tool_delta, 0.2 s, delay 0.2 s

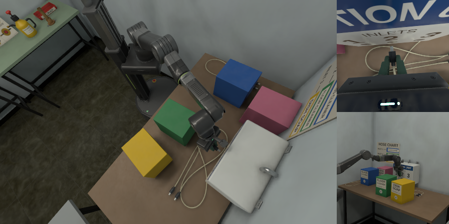R 88 774 160, 27 94 -22, -62 0 -79, 16. Base. Camera 946, -15 90 41, 99 17 0

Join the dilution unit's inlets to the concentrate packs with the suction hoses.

R490502541499501501484
